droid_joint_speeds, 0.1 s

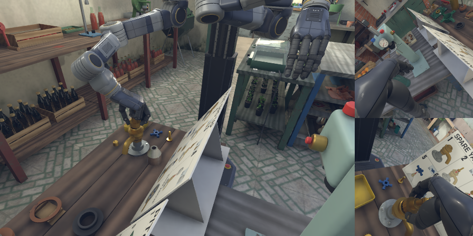R joints 24 78 -85 44 115 -93 -104, 544 -137 132, 0 1 -100, -55 84 1, 31, tips 15 24 124, 24 70 125, 5 70 125, -10 43 56, -22 42 51. L joints -37 104 60 115 -79 -103 -75, 423 293 374, 0 0 -100, -100 0 0, 96, tips 15 12 123, 21 -106 124, 4 -106 125, -13 -107 122, -28 -104 102. Torso joints 616. Base. Camera 1022 225 546, -76 -32 -56, -41 91 4

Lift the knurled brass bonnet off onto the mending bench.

[-0.01, 0.00, 0.00, -0.01, -0.01, 0.00, 0.00, 0.83, 0.000, 0.000, 0.000, 0.000, 0.000, 0.000, 0.000, 0.000, 0.000, 0.000, 0.000, 0.000, 0.000, 0.000, 0.000, 0.01, 0.00, 0.01, -0.01, 0.00, 0.00, 0.00, 0.00, 0.000, 0.000, 0.000, 0.000, 0.000, 0.000, 0.000, 0.000, 0.000, 0.000, 0.000, 0.000, 0.000, 0.000, 0.000, 0.000, 0.000, 0.000, 0.00]
